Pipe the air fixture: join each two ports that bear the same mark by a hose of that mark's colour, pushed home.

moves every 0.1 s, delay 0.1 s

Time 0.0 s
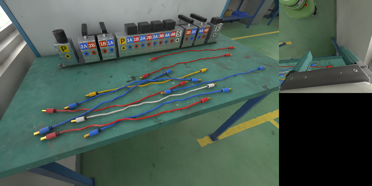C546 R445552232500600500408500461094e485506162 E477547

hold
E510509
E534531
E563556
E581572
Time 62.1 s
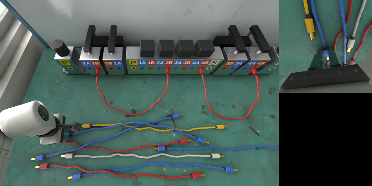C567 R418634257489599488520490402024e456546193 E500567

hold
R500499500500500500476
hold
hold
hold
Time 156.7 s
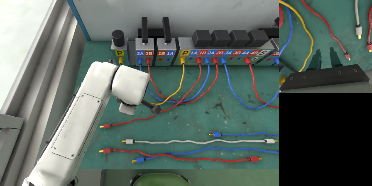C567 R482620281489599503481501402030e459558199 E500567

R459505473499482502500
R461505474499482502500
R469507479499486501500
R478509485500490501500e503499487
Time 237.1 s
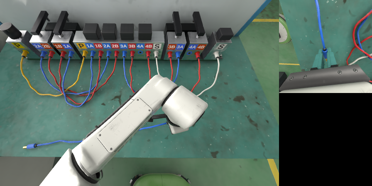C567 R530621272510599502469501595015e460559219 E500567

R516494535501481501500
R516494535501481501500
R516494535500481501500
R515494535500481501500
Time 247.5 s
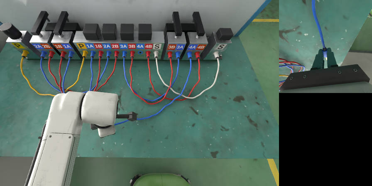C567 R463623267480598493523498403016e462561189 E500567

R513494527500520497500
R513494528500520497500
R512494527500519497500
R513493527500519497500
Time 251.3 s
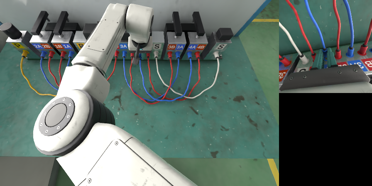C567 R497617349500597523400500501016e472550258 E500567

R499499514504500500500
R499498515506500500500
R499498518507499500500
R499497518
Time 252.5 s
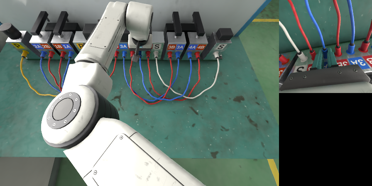C567 R497617352500597524400500501026e473551259 E500567

R500500499
R500498499
R500487497e496490500
R499473493499500500540e492483497
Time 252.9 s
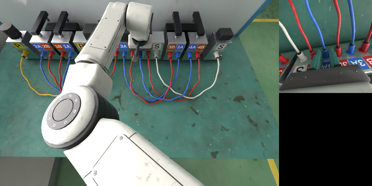C567 R497616351500597524400500501027e472549258 E500567

R497464481497500500540e487480490
R496463469494500500540e484479484
R494466458491500500540e483478481
R493470453489500500540e483481477
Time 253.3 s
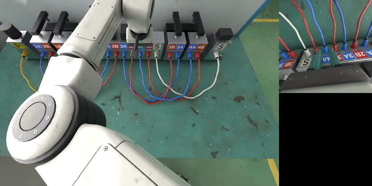C567 R496602342500598519400500501037e466541252 E500567

R492473450489500500540e485482478
R492474452489500500540e488490479
R494476463491500500534e492498483
R496479475494500499500e496499491
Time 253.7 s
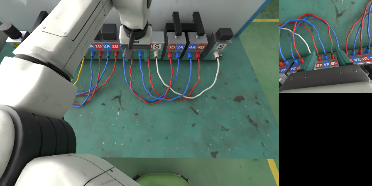C567 R493590322500600504400500500073e460536243 E500567

R498487487496500500500
hold
R501499500
hold
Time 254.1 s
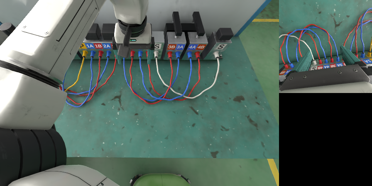C567 R492586318500600500400500500094e460535242 E500567

hold
hold
hold
hold
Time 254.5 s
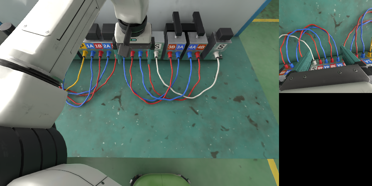C567 R492586318500600500400500500094e460535242 E500567

hold
hold
hold
hold
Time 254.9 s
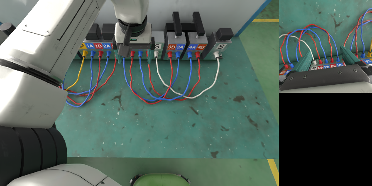C567 R492586318500600500400500500094e460535242 E500567

done
